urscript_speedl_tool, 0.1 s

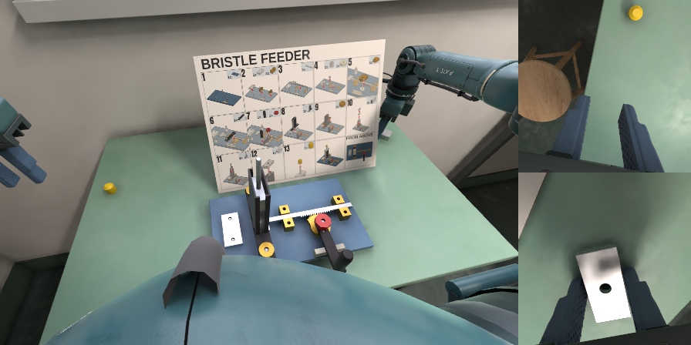R 367 442 540, 0 100 0, 56 0 83, 36. L -371 274 223, 0 100 0, 98 0 21, 29. Base. Head -12 50. Camera 1257, 0 77 64, 100 0 0

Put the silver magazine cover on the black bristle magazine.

speedl(in_tool([0.000, 0.000, 0.000, 0.00, 0.00, 0.00]), a=5) # right
rq_move(255) # right
speedl(in_tool([0.000, 0.000, 0.000, 0.00, 0.00, 0.00]), a=5) # left
rq_move(189) # left
set_base([0.000, 0.000, 0.00])
set_head([0.00, 0.00])
